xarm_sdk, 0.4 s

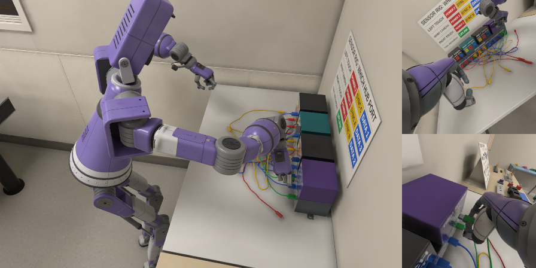R 567 -369 109, 29 -19 -94, -47 -88 3, 5, tips 17 33 106, 18 60 108, 7 45 62, -10 43 56. L 428 188 188, 14 -12 -98, -77 60 -19, 7, tips 17 -31 106, 18 -63 108, 6 -43 74, -10 -40 66. Base. Camera 49 -946 1041, 21 69 -69, 95 -31 -3
right.set_servo_cartesian([567.0, -369.0, 109.1, 177.9, -20.2, -27.3])
right.set_gripper_position(45)
right.move_thumb(17.3, 32.7, 106.4)
right.move_index(18.1, 60.2, 108.3)
right.move_middle(6.6, 45.3, 62.5)
right.move_ring(-10.1, 43.2, 55.8)
left.set_servo_cartesian([428.5, 188.2, 188.2, -169.2, -0.5, -128.1])
left.set_gripper_position(64)
left.move_thumb(17.0, -31.0, 106.2)
left.move_index(17.9, -62.9, 108.1)
left.move_middle(6.4, -43.5, 74.5)
left.move_ring(-9.8, -40.3, 66.1)
base.move(0.0, 0.0, 0.0)

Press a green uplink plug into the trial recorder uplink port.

right.set_servo_cartesian([565.8, -367.5, 108.8, 177.9, -20.1, -27.3])
right.set_gripper_position(0)
right.move_thumb(17.5, 39.7, 101.5)
right.move_index(20.1, 49.2, 101.3)
right.move_middle(6.6, 45.3, 62.6)
right.move_ring(-10.1, 43.8, 55.0)
left.set_servo_cartesian([428.5, 188.6, 187.9, -169.2, -0.5, -128.1])
left.move_thumb(17.3, -31.1, 105.7)
left.move_index(17.9, -62.6, 108.1)
left.move_middle(6.4, -43.6, 74.6)
left.move_ring(-9.8, -39.9, 66.0)
base.move(-0.1, 0.0, 0.0)
